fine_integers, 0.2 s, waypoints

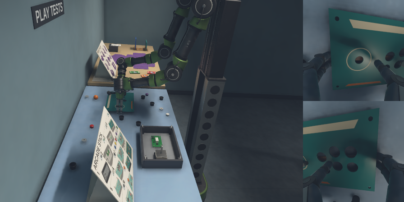R 486 -190 29, 0 17 -98, 0 -98 -17, 103, tips 0 -60 145, 12 60 147, -12 60 147. L 488 8 30, 0 -17 -98, -1 -98 17, 102, tips 0 60 146, 12 -60 146, -12 -60 146. Base. Camera 448 1430 820, -11 -88 -46, -99 8 8
48560,-19014,2878,-29664,69,34,10283,0,-6020,14540,1152,5975,14676,-1151,5973,14676,48802,790,3000,29666,-91,-16,10231,0,5966,14569,1152,-5975,14644,-1151,-5976,14620,0,0,0

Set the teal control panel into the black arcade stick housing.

48533,-18864,3233,-29682,37,-53,10170,0,-6001,14592,1151,5720,14641,-1152,5715,14624,48830,522,3372,29699,-211,-46,10049,0,5991,14564,1151,-5801,14720,-1151,-5732,14724,-13,29,2
